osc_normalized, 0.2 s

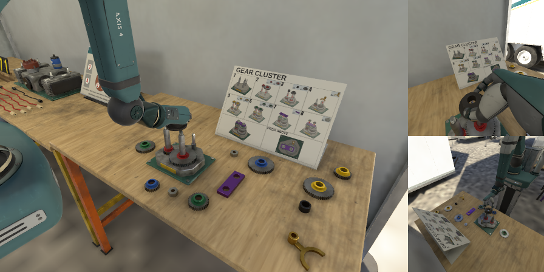R 522 85 183, 45 58 -68, 78 -62 0, 26, tips 15 19 124, 15 74 125, 6 45 63. Base. Camera 105 -408 529, 63 57 -53, 66 -75 -2

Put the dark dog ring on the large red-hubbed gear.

[0.023, -0.041, -0.002, -0.001, -0.007, -0.022, 0.79, 0.000, 0.000, 0.000, 0.000, 0.000, 0.000, 0.000, 0.000, 0.000, 0.000, 0.000, 0.000]
